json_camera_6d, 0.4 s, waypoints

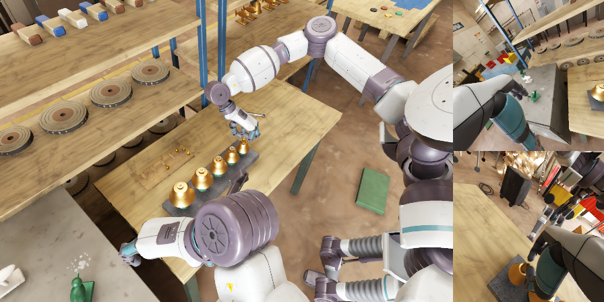R 75 -53 1174, -2 63 78, 92 32 -23, 4, tips 21 40 133, 27 73 136, 9 56 78. L -105 207 545, -3 63 78, 99 9 -4, 119, tips 21 14 152, 30 -130 154, 6 -130 154. Base. Camera 992, 3 -64 -77
{"right": {"position": [0.075, -0.053, 1.174], "rotation": [0.394, -0.708, 0.586, 0.919, 0.318, -0.233], "gripper": 0.004, "thumb": [0.021, 0.040, 0.133], "index": [0.027, 0.073, 0.136], "middle": [0.009, 0.056, 0.078]}, "left": {"position": [-0.105, 0.207, 0.545], "rotation": [0.100, -0.771, 0.628, 0.995, 0.095, -0.043], "gripper": 0.119, "thumb": [0.021, 0.014, 0.152], "index": [0.030, -0.130, 0.154], "middle": [0.006, -0.130, 0.154]}, "base": [0.000, 0.000, 0.000]}

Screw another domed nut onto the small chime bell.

{"right": {"position": [0.029, -0.067, 1.157], "rotation": [0.167, -0.763, 0.624, 0.986, 0.141, -0.090], "gripper": 0.013, "thumb": [0.024, 0.035, 0.133], "index": [0.026, 0.081, 0.135], "middle": [0.009, 0.055, 0.090]}, "left": {"position": [-0.105, 0.207, 0.545], "rotation": [0.100, -0.771, 0.629, 0.995, 0.095, -0.042], "gripper": 0.119, "thumb": [0.021, 0.014, 0.152], "index": [0.030, -0.130, 0.154], "middle": [0.006, -0.130, 0.154]}, "base": [0.000, 0.000, 0.000]}
